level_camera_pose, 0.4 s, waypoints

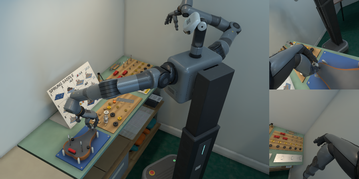R 299 787 1777, 0 100 0, -54 0 84, 96, tips 17 -13 122, 29 106 123, 6 107 125, -18 107 121. L -227 1187 1132, 2 100 -2, -87 1 -49, 10, tips 16 -32 123, 24 -58 125, 6 -59 124, -14 -43 56. Base. Camera 1287, 2 62 79, 100 -3 0
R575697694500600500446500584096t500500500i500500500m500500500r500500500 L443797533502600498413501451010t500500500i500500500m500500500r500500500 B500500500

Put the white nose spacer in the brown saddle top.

L443798533502600498413501451000t503482494i499510496m500509496
